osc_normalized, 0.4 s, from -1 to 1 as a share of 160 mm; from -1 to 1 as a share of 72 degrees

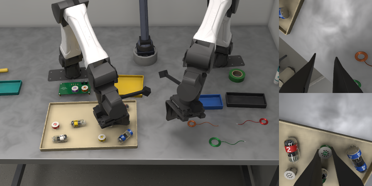R 351 -105 23, -5 10 -99, 93 36 -1, 24. L 396 51 71, 19 -24 -95, -35 89 -30, 39. Camera 1167 -111 955, -71 5 -70, 9 100 -2

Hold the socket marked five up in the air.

[-0.065, -0.008, 0.200, -0.002, -0.008, -0.149, 0.63, 0.000, 0.000, 0.000, 0.000, 0.000, 0.000, -0.03]
